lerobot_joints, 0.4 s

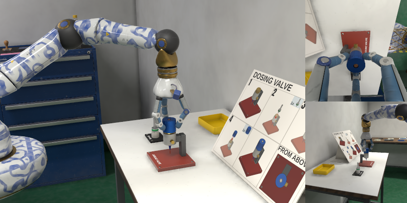R joints -15 57 -67 72 51 82 171, 590 -173 946, 0 0 -100, -79 61 0, 39, tips 0 -28 147, 23 14 147, -24 13 147. Torso joints 487. Camera 144 -1215 1351, 34 90 -28, 93 -36 -4
{"j1.pos": -15.4, "j2.pos": 56.9, "j3.pos": -67.4, "j4.pos": 71.9, "j5.pos": 51.4, "j6.pos": 82.2, "j7.pos": 170.5, "grip.pos": 27, "thumb_x.pos": 0.0, "thumb_y.pos": -27.6, "thumb_z.pos": 146.6, "index_x.pos": 23.4, "index_y.pos": 13.7, "index_z.pos": 146.6, "middle_x.pos": -23.9, "middle_y.pos": 13.1, "middle_z.pos": 146.7, "t1.pos": 486.7}

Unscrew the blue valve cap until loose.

{"j1.pos": -14.4, "j2.pos": 55.0, "j3.pos": -64.1, "j4.pos": 72.0, "j5.pos": 48.4, "j6.pos": 80.6, "j7.pos": 153.6, "grip.pos": 14, "thumb_x.pos": 0.0, "thumb_y.pos": 1.3, "thumb_z.pos": 132.5, "index_x.pos": -7.5, "index_y.pos": -4.7, "index_z.pos": 126.0, "middle_x.pos": 7.8, "middle_y.pos": -4.7, "middle_z.pos": 126.1, "t1.pos": 486.7}
